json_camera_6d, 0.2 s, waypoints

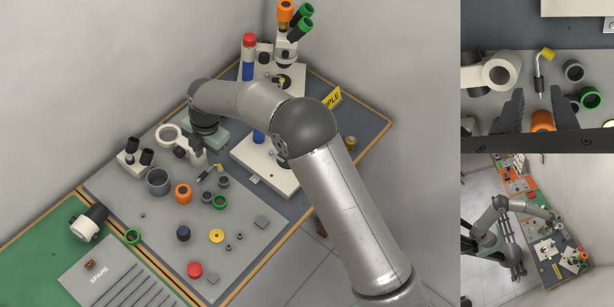R -61 7 1251, -3 59 81, 79 51 -34, 30. Base. Camera 1118, 1 -56 -83
{"arm": {"position": [-0.061, 0.007, 1.251], "rotation": [0.612, -0.627, 0.481, 0.790, 0.509, -0.342], "gripper": 0.030}, "base": [0.000, 0.000, 0.000]}

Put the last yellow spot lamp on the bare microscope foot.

{"arm": {"position": [-0.065, 0.026, 1.263], "rotation": [0.613, -0.628, 0.481, 0.790, 0.509, -0.342], "gripper": 0.030}, "base": [0.000, 0.000, 0.000]}
